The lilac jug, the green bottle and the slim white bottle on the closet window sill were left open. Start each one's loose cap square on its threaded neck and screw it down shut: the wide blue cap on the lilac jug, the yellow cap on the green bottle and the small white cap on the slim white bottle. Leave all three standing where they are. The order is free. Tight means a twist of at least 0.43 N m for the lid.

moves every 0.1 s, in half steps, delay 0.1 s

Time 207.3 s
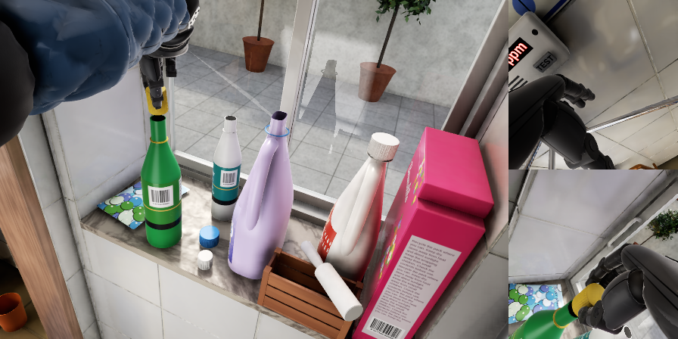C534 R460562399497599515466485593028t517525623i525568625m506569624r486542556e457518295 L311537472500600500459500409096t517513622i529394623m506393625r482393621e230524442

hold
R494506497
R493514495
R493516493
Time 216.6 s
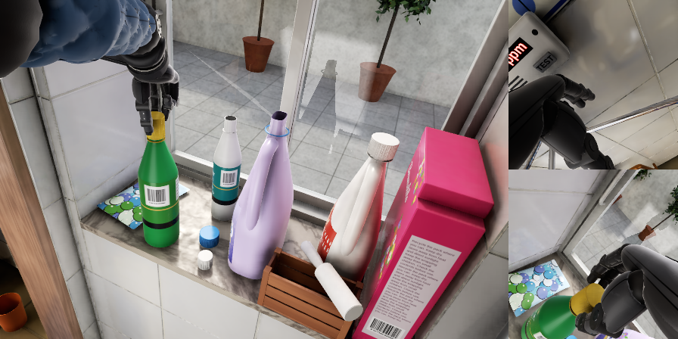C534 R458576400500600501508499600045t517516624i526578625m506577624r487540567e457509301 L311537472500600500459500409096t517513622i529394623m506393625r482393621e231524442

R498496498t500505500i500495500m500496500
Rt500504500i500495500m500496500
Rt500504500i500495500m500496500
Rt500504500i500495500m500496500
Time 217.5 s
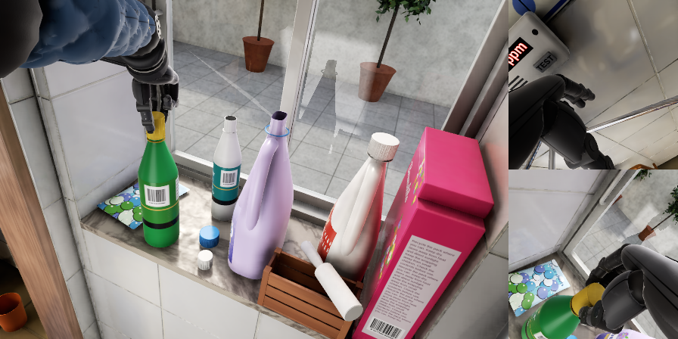C534 R458577400500600501508499600026t517526623i525568624m506569624r487540565e457509301 L311537472500600500459500409096t517513622i529394623m506393625r482393621e231524442

R499516496498516500500t505539483i498478493m500480492r500500497
R499524494498526500500r500500497
R499532494498536502500r500500497
R501536492498548502500
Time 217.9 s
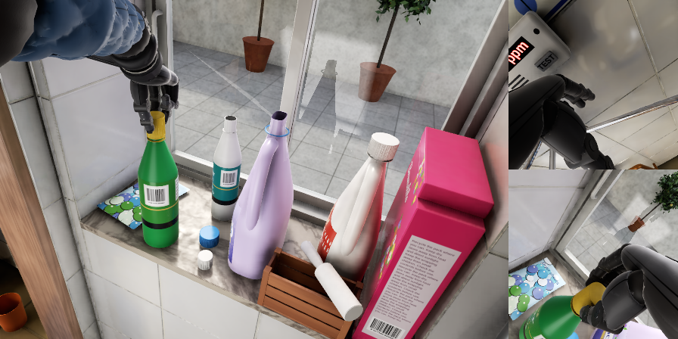C534 R458577401501600502522498597025t516527623i525568624m506569624r487540562e457508301 L310537472500600500459500409096t517513622i529394623m506393625r482393621e231524442

R503540492496558501500t506539482i498479493r500500497
R504540490495570503500e505492543
R504540490495580503500e504488561
R506540491497590504500r500501498
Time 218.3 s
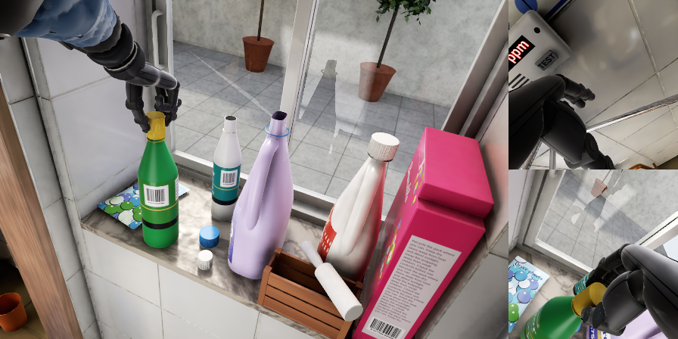C534 R458577401501600501563498578025t514526622i525567624m506569623r487540559e457505307 L310537472500600500459500409096t517513622i529394623m506393625r482393621e231524442

R506542491497602504500
R506542491495612503500
R506542491495616503500t508540483m500481493r500502499e474478631
R506540491495616503500
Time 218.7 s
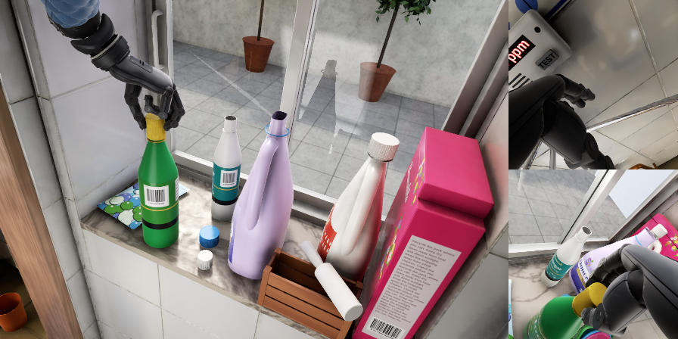C534 R458578402501600501599499512025t513526622i525566624m506569623r487541557e455497327 L310537472500600500459500409096t517513622i529394623m506393625r482393621e231524442

R506540491495616503500
R506540491497604504500
R504538490498568502500
R502538490498534502500
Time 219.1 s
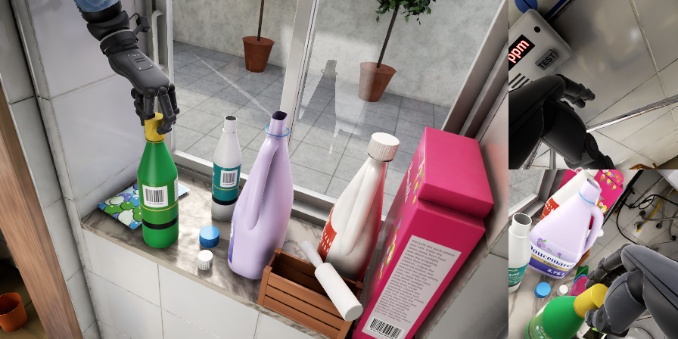C534 R459578402501600501579499439025t506526621i525564623m506570623r486543556e449496347 L310537472500600500459500409096t517513622i529394623m506393625r482393621e231524442

hold
hold
hold
hold
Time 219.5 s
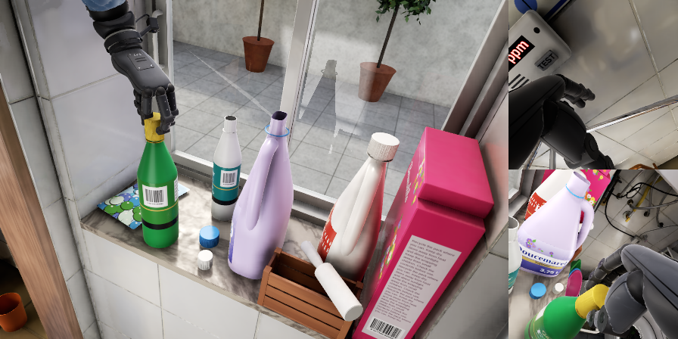C534 R459578402502600500574499433024t505526621i525563623m506570623r486543556e448496350 L310537472500600500459500409096t517513622i529394623m506393625r482393621e231524442

R500526490499500504500
R498516489499496504500
R498508489500496502500
R497500491500496502500t511531490i499488496m500484495
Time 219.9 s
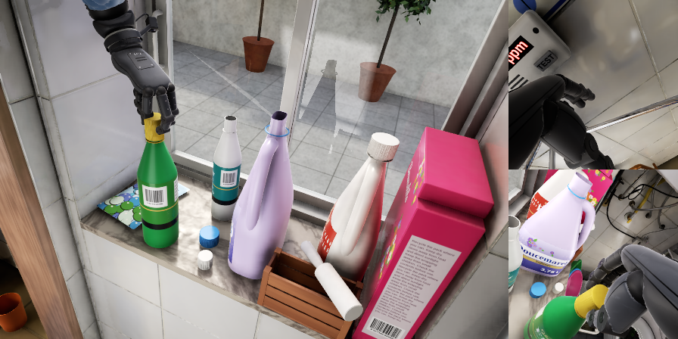C534 R459578402500600500576499435025t506526622i525563623m506570623r486543556e448496349 L310537472500600500459500409096t517513622i529394623m506393625r482393621e231524442

R497498493t503511498i500495499m500494499
R497500493500500500500t498500500i500499500m500501500
R497500495t498499499i500500499
Rt498499499i500501499m500502499
